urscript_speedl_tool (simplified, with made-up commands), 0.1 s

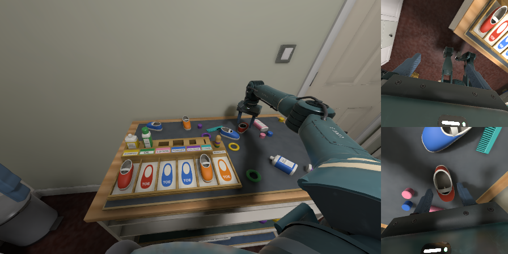R 311 411 606, -1 100 0, -76 0 65, 59. L -342 214 83, 0 100 0, 90 0 43, 110. Base. Camera 466, 0 59 81, 100 0 0

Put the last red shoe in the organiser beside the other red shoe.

right: speedl(in_tool([-0.002, 0.001, 0.047, 0.00, 0.00, 0.00]), a=5)
right: rq_move(117)
left: speedl(in_tool([0.000, 0.000, 0.000, 0.00, 0.00, 0.00]), a=5)
left: rq_move(0)
set_base([0.000, 0.000, 0.00])
